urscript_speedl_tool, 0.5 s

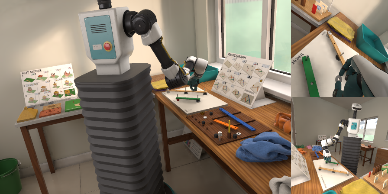R 258 565 1595, -3 100 -1, -22 1 98, 6, tips 17 31 107, 18 61 108, 7 44 68, -10 41 61, -22 40 55. Base. Camera 634, -4 34 94, 99 12 0

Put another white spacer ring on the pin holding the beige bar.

speedl(in_tool([0.015, 0.106, -0.023, -0.04, 0.15, 0.63]), a=5)
rq_move(247)
set_thumb([0.000, 0.000, 0.000])
set_index([0.000, 0.000, 0.000])
set_middle([0.000, 0.000, 0.000])
set_ring([0.000, 0.000, 0.000])
set_little([0.000, 0.000, 0.000])
set_base([0.000, 0.000, 0.000])
